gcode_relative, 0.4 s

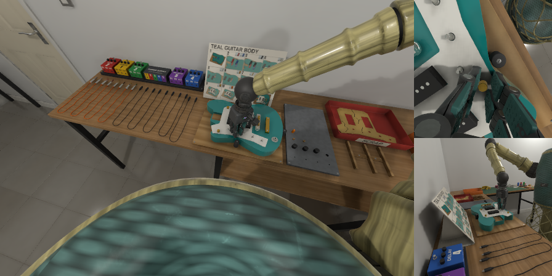R 566 -79 80, 0 0 -100, -52 85 0, 19. Base. Head 7 55. Camera 122 8 636, 57 7 -82, 12 -99 0

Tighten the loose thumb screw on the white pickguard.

G91 G1 X0.0 Y-0.5 Z0.2 A0.0 B0.2 C26.2 S0.0
